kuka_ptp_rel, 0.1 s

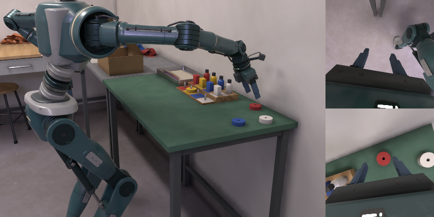R joints 90 46 -108 63 -97 53 40, 647 -405 850, 41 -11 -91, -30 -95 -1, 71. L joints 87 116 -147 132 41 -44 18, 128 396 702, 8 -3 -100, -31 -95 0, 60. Torso joints 352. Base. Camera -447 -1420 1305, 51 79 -34, 84 -54 -1

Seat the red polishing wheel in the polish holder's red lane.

R: PTP_REL {A1 -0.42, A2 -0.67, A3 0.34, A4 -1.94, A5 0.73, A6 -0.08, A7 -1.30}
